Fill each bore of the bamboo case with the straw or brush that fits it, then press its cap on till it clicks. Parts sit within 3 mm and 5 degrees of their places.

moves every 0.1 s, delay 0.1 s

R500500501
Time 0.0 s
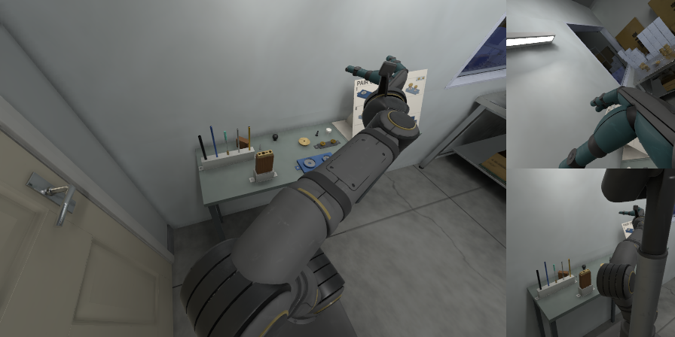C550 R566544361471497596596495529080t513490603i518589604m503590605e497557256

Rm500499500
Ri498500500m500484499
Ri496500500m500463488
Ri496500500m501453468
Ri497500500m502464463
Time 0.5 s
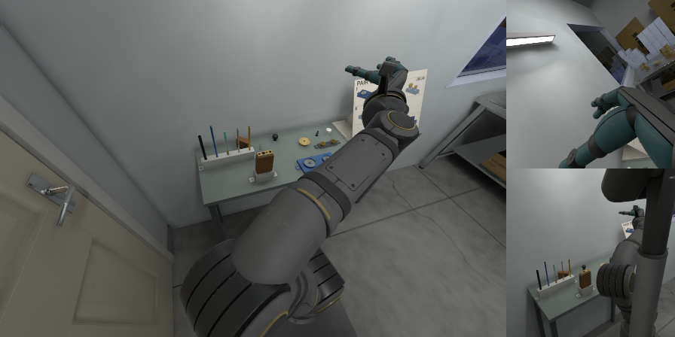C550 R566544361471497596596495529073t513490603i515589604m503563600e497557256

Rm501483472
hold
Rm500498494
Rm500500496
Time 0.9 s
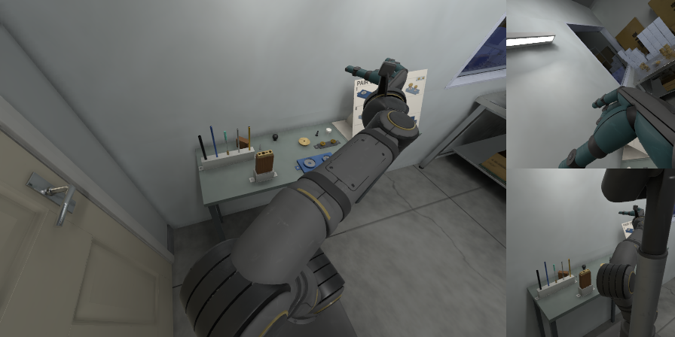C550 R566544361471497596596495529060t513490603i513589604m505537566e497557256

B496499500
B487497500
B481496500
B485497500
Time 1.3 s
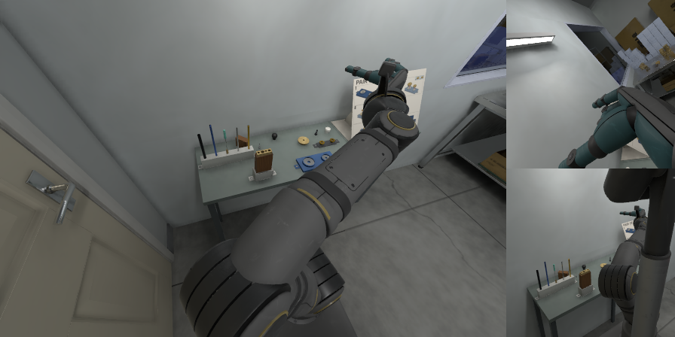C550 R567544360471497596596494529061t513489603i513589604m505537563e498557255

R501500501
hold
hold
hold
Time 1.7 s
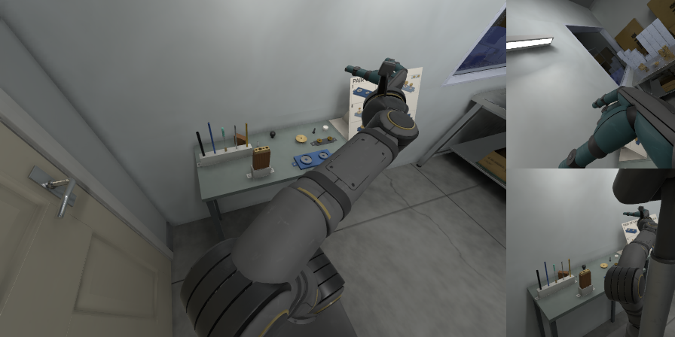C550 R565544360471497596596494528061t513489603i513589604m505537563e496557255

hold
hold
hold
R490509505496498498500t500505501i500495501
R478519510492496496500t500511501i500490501
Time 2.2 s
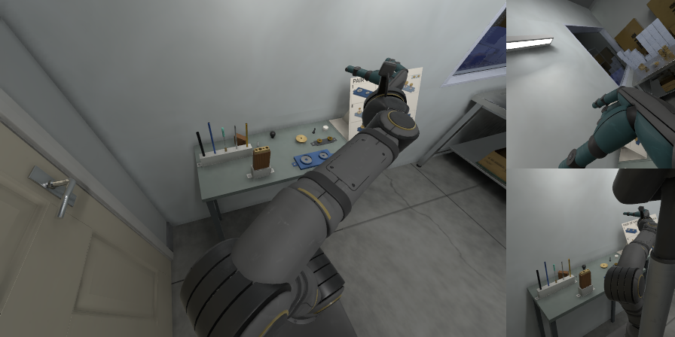C550 R565544360471497596596494529061t513489603i513589604m505537563e496557255

R465529514487494494500t500512501i500488501
R458536517484493493500t500513500i500487500
R454540519482492492500t500512500i500487500e493507493
R452541520482492492500t500512500i500488500
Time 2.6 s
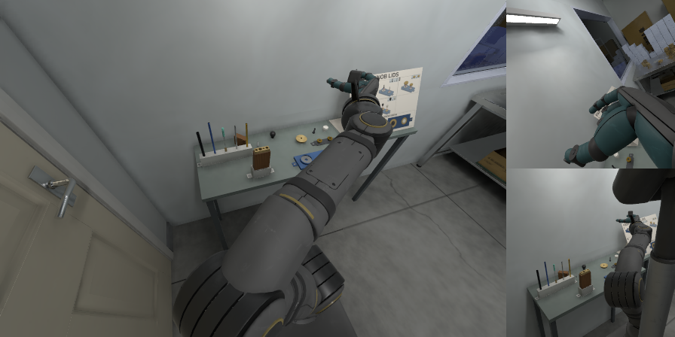C550 R554554364465513593593493536039t513504605i513573605m505537563e495559253

R452541520482492492500t500513500i500488500
R452542520482492492500t500511500i500489500
R452541520481491492500t500509500i500495500e491505507
R452541520481491492500t500502500i500496500e488505511
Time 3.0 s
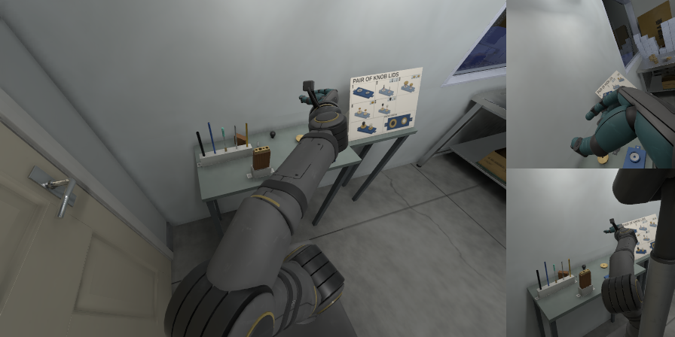C550 R537569371459535585589493546018t513518605i513559605m505537563e493561252

R452542520481492492500t500503500e486506515
R451542521482492492500t500505499i500493499m500500499e486506517
R452542521482492492500t500502500i499499500m501500500e486507520
R453540520482492492500t500507498i500493498m500500499e486508522
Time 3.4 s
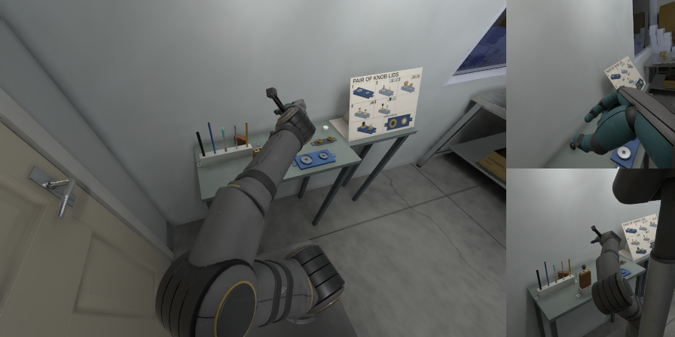C550 R520584377456555571583496555011t513522604i513555605m505537562e488563256

R461534517485493494500t500499500i500502500m500500501e488508520
R470526513488494495500
R483516508
hold
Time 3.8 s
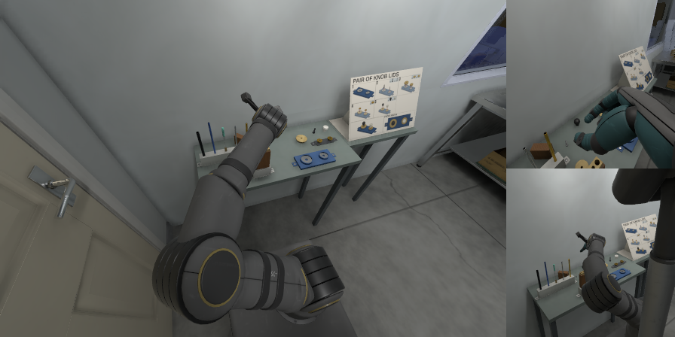C550 R508595382456570557579499562010t513523604i513556605m505537563e484565263

R498502501
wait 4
R501499502
hold
hold
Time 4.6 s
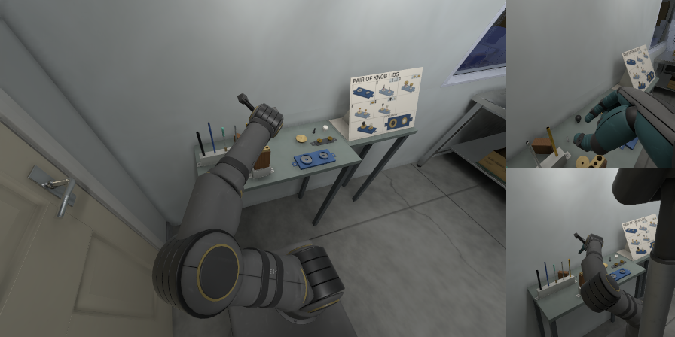C550 R506596382456571555578500562012t513522604i513556605m505537563e484565264

hold
R498508510
R494517521
R490527534500500501500
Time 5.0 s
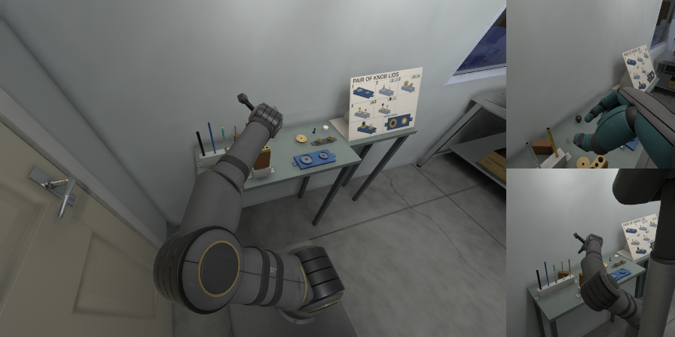C550 R506597384456571555578500562012t513522604i513556605m505537563e484565265

R487533541501500501500
R486537545e500504543
R485538545502500501500e497510545
R484538542e495515542
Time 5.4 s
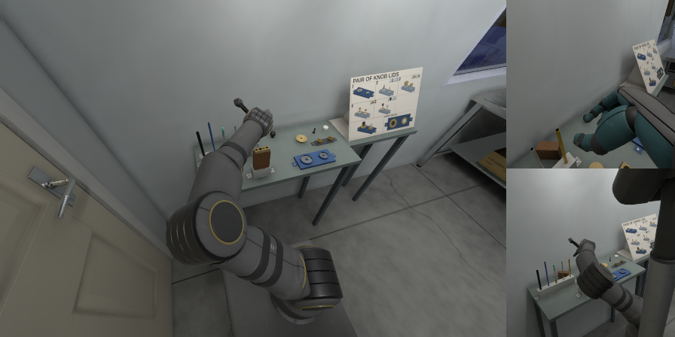C550 R502608397455570556578500562012t513522604i513556605m505537563e485565276

R485537536
R486532528
R489525520
R493516511
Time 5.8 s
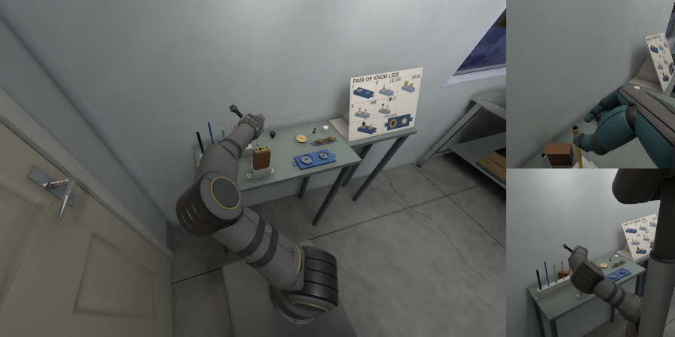C550 R497620408455569557578500562012t513522604i513556605m505537563e483570289

hold
hold
hold
R500501501
R499502502
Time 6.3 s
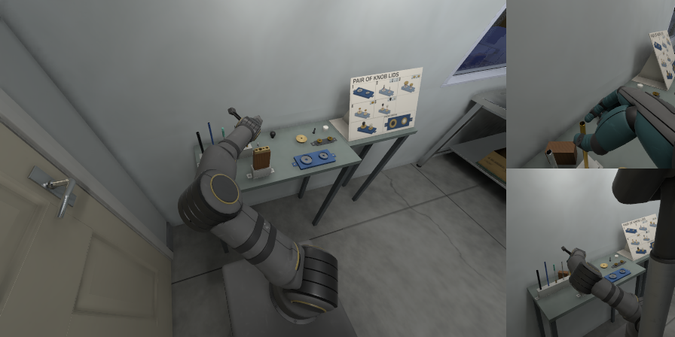C550 R495623410455569557578500562012t513522604i513556605m505537563e482572292

hold
hold
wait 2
Rt500504500i500497500
hold
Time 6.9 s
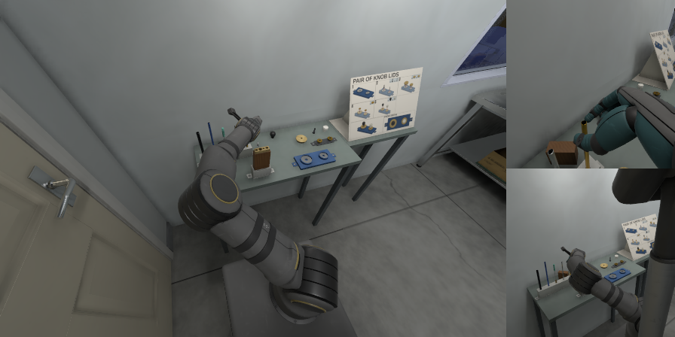C550 R495623411455569557578500562012t513522604i513556605m505537563e482573292

Rt500504500
Rt500504500i500497500
Ri500497500
Rt500503500i500497500
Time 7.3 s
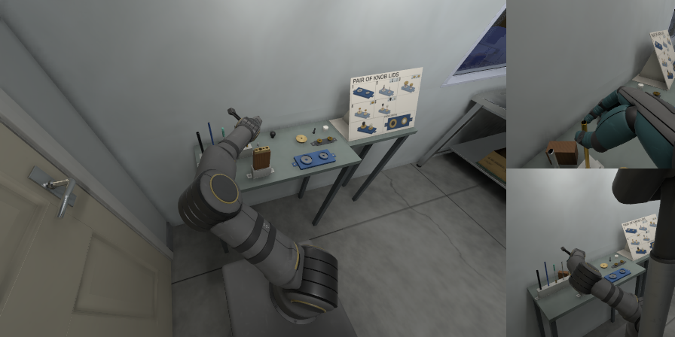C550 R495623411455569557578500562006t513526604i513553605m505537563e482573292

Rt500503500i500496500
Rt500503500
Rt499503500i500496500
Rt499504500i500496500
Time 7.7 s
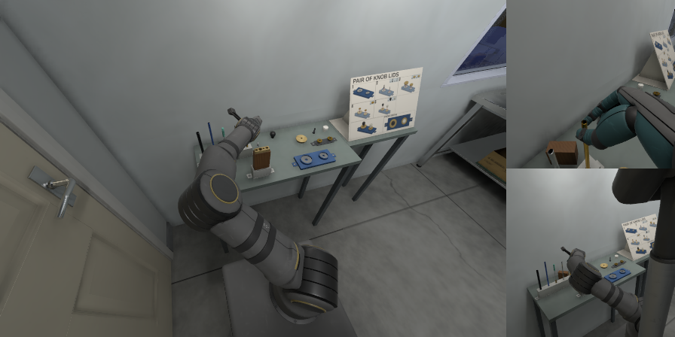C550 R495623411455569557578500562001t513530604i513549605m505537563e482573292

Rt500501500i500499500m500500499
Rt501505498i501495498m500500498
Rt501507497i501493497m500500497
hold
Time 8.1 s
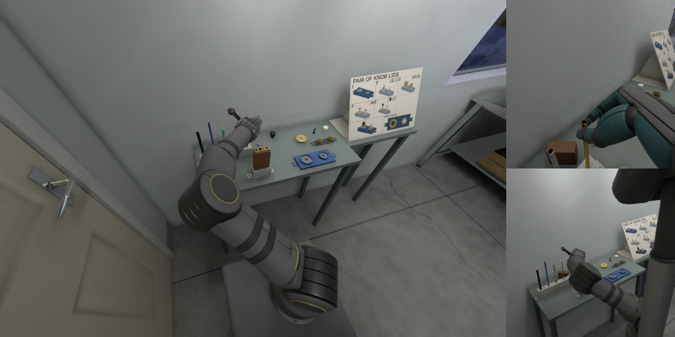C550 R495623411455569557578500562000t513531604i513548605m505537562e482573292

Rt500508498i501493498m500500497
hold
Rt501508498m500500497
hold
hold
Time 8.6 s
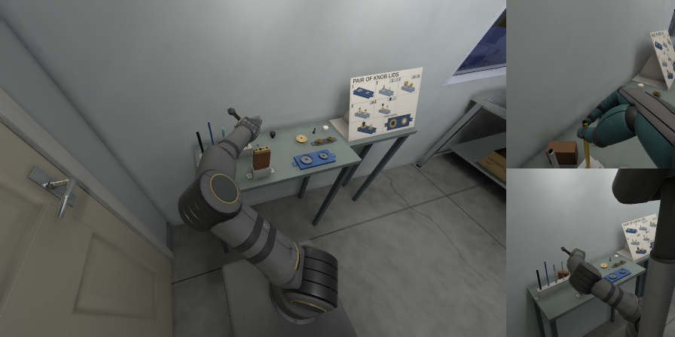C550 R495623411455569557578500562000t513532604i513548605m505537557e482573292

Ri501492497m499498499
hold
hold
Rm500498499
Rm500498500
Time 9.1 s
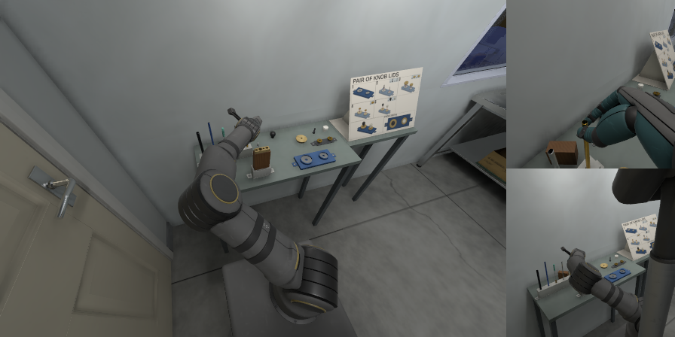C550 R495623411455569557578500562000t513532604i513547605m504535556e482573292

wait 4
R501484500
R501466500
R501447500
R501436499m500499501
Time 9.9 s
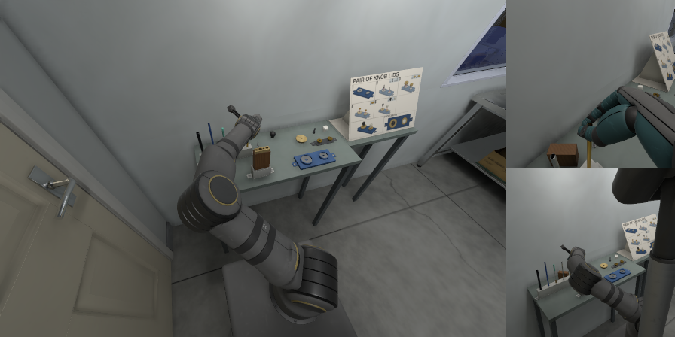C550 R495619411455569557578500563000t514536603i514543604m504534557e482573291

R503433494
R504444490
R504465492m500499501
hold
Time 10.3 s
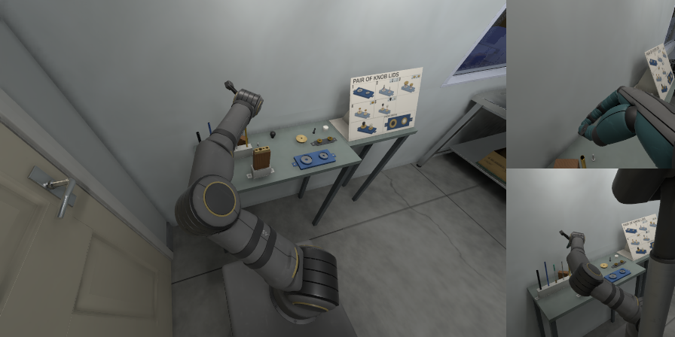C550 R495598409455569557578500562000t513535603i514544604m504533558e482571288

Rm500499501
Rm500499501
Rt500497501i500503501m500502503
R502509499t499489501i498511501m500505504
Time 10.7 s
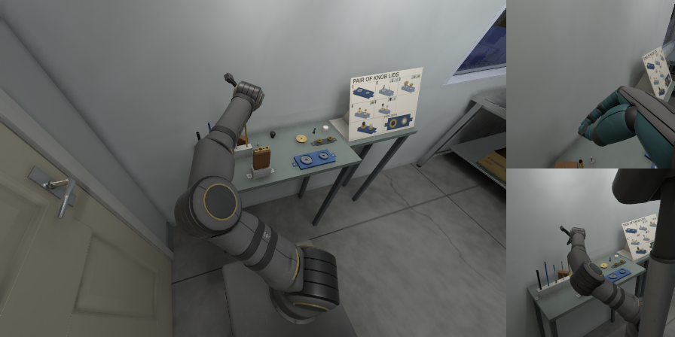C550 R495595408455569557578500562000t513535603i514544604m505531559e482570287

R503522498t500487501i499512501
R503537496
R504549496t500495500
R502554499
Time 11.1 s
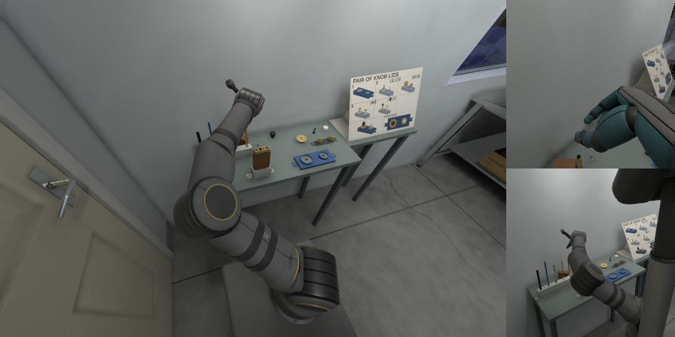C550 R496600408455569557578500562009t513524605i513555605m505536563e482570286

R498553504500501501500
R494543508
R493533510
R494520509500500500500
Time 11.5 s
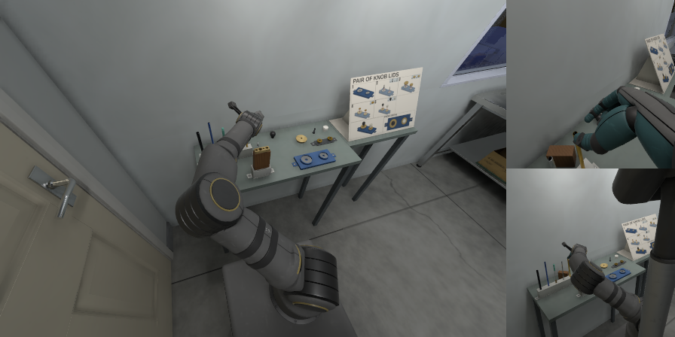C550 R495618408455569557578500562011t513523604i513556605m505536563e483570289

hold
hold
hold
hold
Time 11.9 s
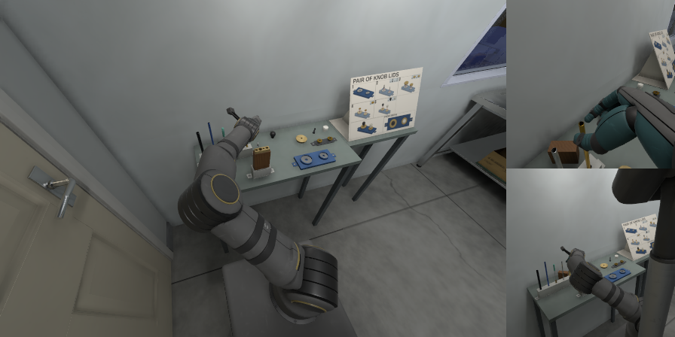C550 R494623410455569557578500562011t513523604i513556605m505536563e482572291

R500501501
R499503502
hold
hold
hold
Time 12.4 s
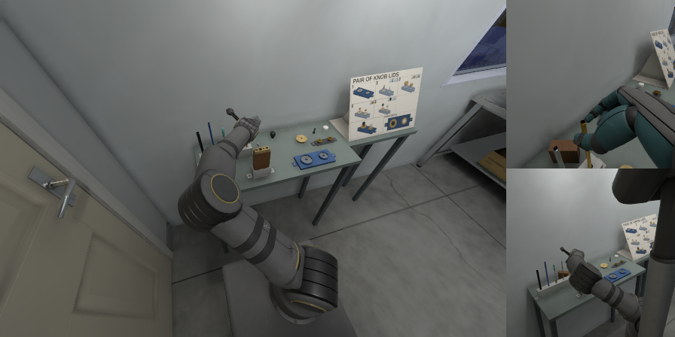C550 R493623411455569557578500562011t513523604i513556605m505536563e482573292

hold
Rt500505500i500496500
hold
Rt500505500i500496500
Rt500504500i500495500m501500500
Rt500504500
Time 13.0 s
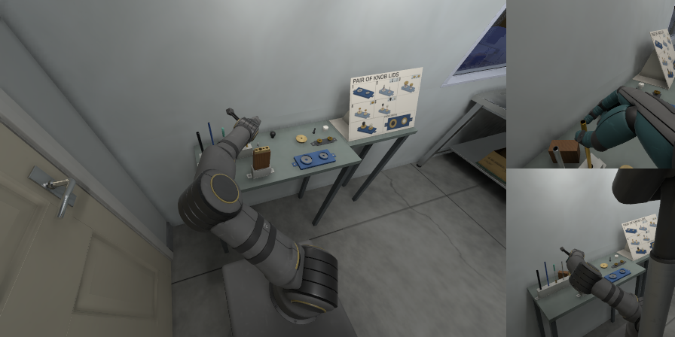C550 R493623411455569557578500562005t513527604i513553605m505536563e482573292

Rt499504500i500495500
Rt500504500i501495500
Rt500505500i501495500
Rt500503499i500496499m500500499
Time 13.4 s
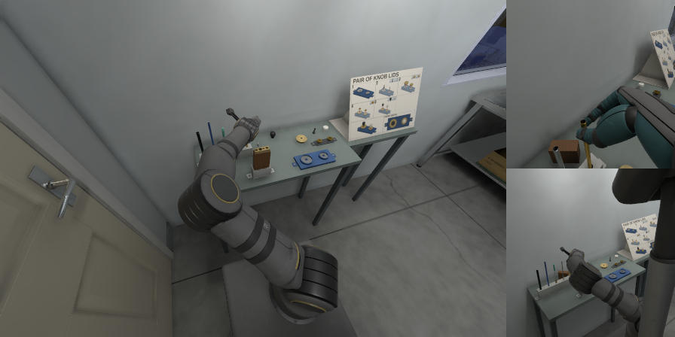C550 R493623411455569557578500562000t513530605i513548606m506536563e482573292

Rt501507497i501493497m500500497
Rt501508496i501492496
Rt501510497i502491497m500500497
Rm500500497
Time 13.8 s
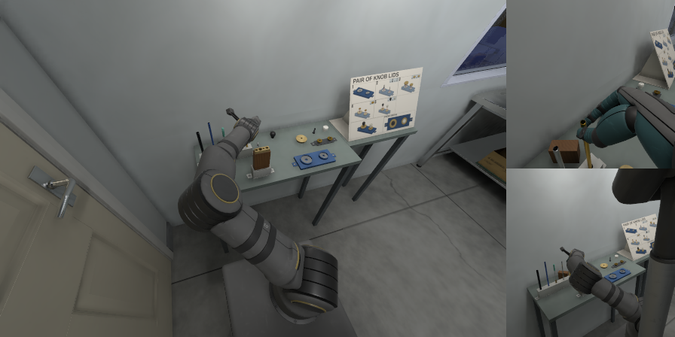C550 R493623411455569557578500562000t513531604i513547605m506537561e482573292

hold
Rm500500497
hold
Rm499498499
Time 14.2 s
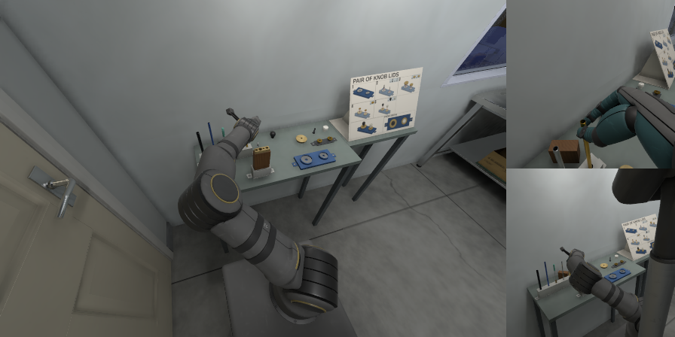C550 R493623411455569557578500562000t513532605i514547606m506537557e482573292

Rm499498499
hold
Rm500498500
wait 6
R501483500
R501465500
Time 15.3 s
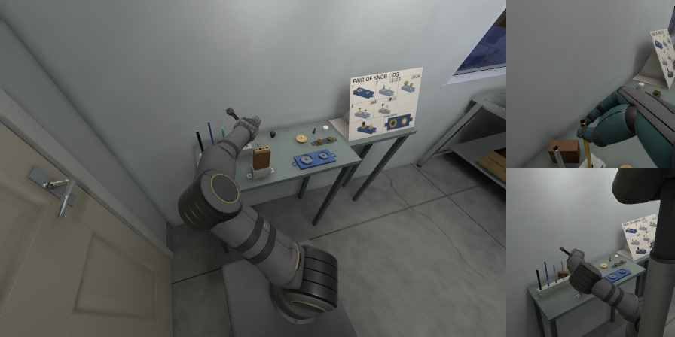C550 R493623411455569557578500562000t513532605i514547606m505533556e482573292

R500447500
R500436499
R503434494
R506435486
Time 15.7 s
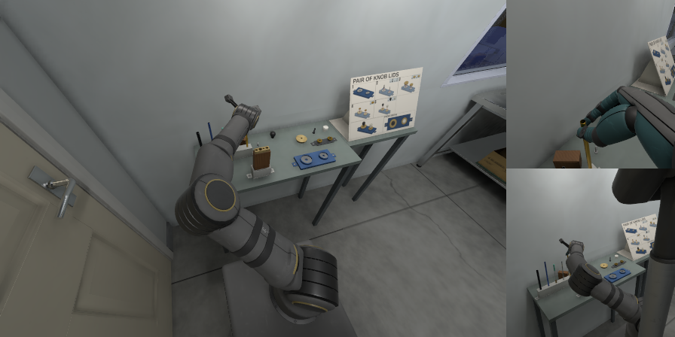C550 R493609411455569557578500562000t513532605i514547606m505533556e481572289

R510440476e504487479
R512446467e504486472
R516458456e503487462
R518471449
